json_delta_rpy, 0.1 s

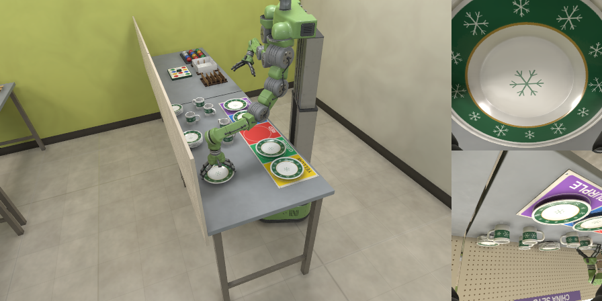R 262 -537 974, 41 53 -74, -79 62 0, 126, tips 18 -101 127, 18 102 128, -18 102 128, -18 -102 129. L 438 480 830, 0 0 -100, 96 26 0, 126, tips 19 91 135, 18 -92 135, -18 -93 134, -18 92 135. Base. Camera 303 1685 1919, 5 -79 -61, -100 -1 -7

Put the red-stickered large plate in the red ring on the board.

{"right": {"position": {"x": 0.3, "y": 0.1, "z": 0.0}}, "left": {"position": {"x": -0.1, "y": -0.2, "z": 4.9}}}
